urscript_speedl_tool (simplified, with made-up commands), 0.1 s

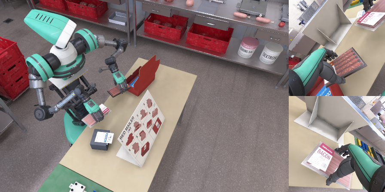R -315 1172 817, 0 100 0, 77 0 -63, 96, tips 16 -15 122, 21 96 126, 4 96 125, -13 96 122, -28 90 109. L -183 1176 1068, 0 100 0, -62 0 78, 80, tips 14 1 125, 21 -95 127, 4 -94 125, -12 -94 122, -28 -93 108. Base. Camera 2119, 1 77 64, 100 -1 0

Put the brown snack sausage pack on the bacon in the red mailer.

right: speedl(in_tool([0.000, 0.000, 0.000, 0.00, 0.00, 0.00]), a=5)
right: rq_move(41)
right: set_thumb([0.000, 0.000, 0.000])
right: set_index([0.000, 0.000, 0.000])
right: set_middle([0.000, 0.000, 0.000])
right: set_ring([0.000, 0.000, 0.000])
right: set_little([0.000, 0.000, 0.000])
left: speedl(in_tool([0.000, 0.000, 0.000, 0.00, 0.00, 0.00]), a=5)
left: rq_move(83)
left: set_thumb([0.000, 0.000, 0.000])
left: set_index([0.001, -0.009, -0.001])
left: set_middle([0.000, 0.000, 0.000])
left: set_ring([0.000, 0.000, 0.000])
left: set_little([0.000, 0.000, 0.000])
set_base([-0.065, 0.249, 0.04])
